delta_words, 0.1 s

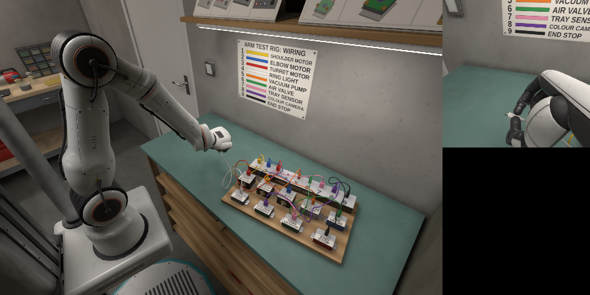R -91 632 851, -31 84 45, 78 -5 63, 0, tips 25 53 154, 26 78 156, 9 64 89, -15 61 79, -31 59 72. Base. Camera 731, -4 60 80, 100 7 0

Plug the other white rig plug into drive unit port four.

R right 6 up 48 near 16 tipnear 1 ccw 1t503516491i503486492m500500500r500501500l501500500 B500500500
